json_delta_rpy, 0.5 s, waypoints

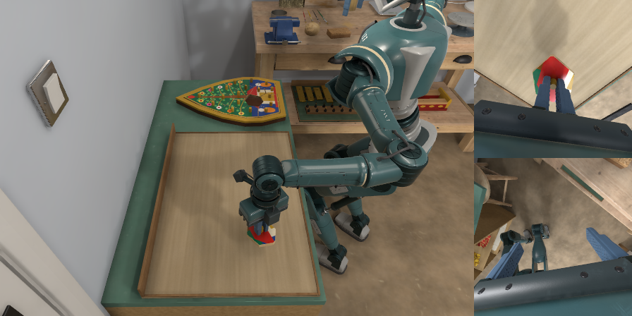R 356 -323 291, 0 0 -100, 0 -100 0, 110. L 9 669 94, 1 1 -100, -29 -96 -1, 11. Base. Camera -256 1040 801, 49 -51 -71, -73 -69 0

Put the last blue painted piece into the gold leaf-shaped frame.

{"right": {"position": {"x": -0.1, "y": -0.1, "z": -0.6}, "rotation": {"roll": 0.1, "pitch": 0.0, "yaw": 0.0}}, "left": {"position": {"x": 140.3, "y": -150.4, "z": 0.7}, "rotation": {"roll": -0.4, "pitch": -0.4, "yaw": -7.8}, "grip": 0.00}, "base": {"forward": -0.1, "left": 0.1, "turn_left": 0.0}}
